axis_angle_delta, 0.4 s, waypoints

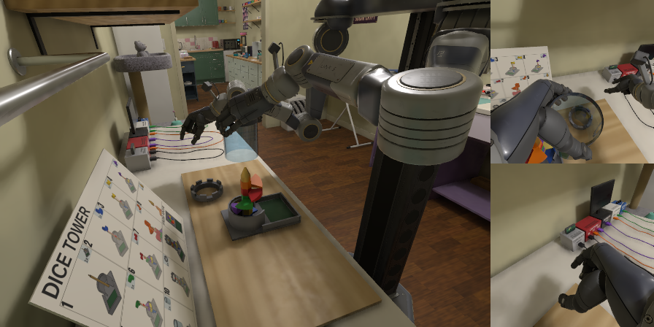R 563 -315 173, 56 28 -78, 47 -88 2, 34, tips 15 13 124, 15 81 126, 6 43 74, -10 40 66, -21 39 59. L 435 -95 282, -1 -64 -77, -100 2 0, 96, tips 15 13 122, 21 -104 125, 4 -98 126, -13 -95 121, -28 -95 107. Base. Camera 628 560 502, -27 -85 -46, -95 32 -4

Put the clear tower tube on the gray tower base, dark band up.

right position: 0.0 0.1 0.0; gripper: 3.4; thumb: 0.0 0.0 0.0; middle: 0.0 0.0 0.0; ring: 0.0 0.0 0.0; little: 0.0 0.0 -0.1
left position: 1.7 7.8 1.8; rotation: -0.05 0.09 1.00 1.2; gripper: 8.4; thumb: -0.1 -1.4 0.3; index: -0.1 1.0 0.3; middle: 0.0 0.9 0.0; ring: 0.0 0.1 0.0; little: 0.0 -0.2 -0.1
base: 0.0 0.0 0.0
